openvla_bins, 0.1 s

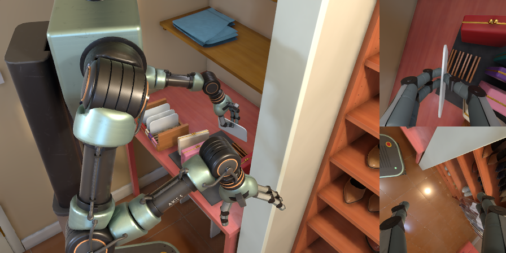R 156 215 945, 40 64 66, 91 -37 -19, 126, tips 0 -75 146, 12 74 147, -12 74 147. L 178 -14 1556, 44 63 63, -58 74 -34, 0, tips 0 8 145, 12 -8 146, -12 -8 146. Base. Camera 1185, 0 -75 -66

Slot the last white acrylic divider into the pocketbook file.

128 128 128 128 128 128 255 128 128 128 128 128 128 128 128 128 115 120 128 127 115 120 0 128 128 128 128 128 128 128 128 128 128 128 128
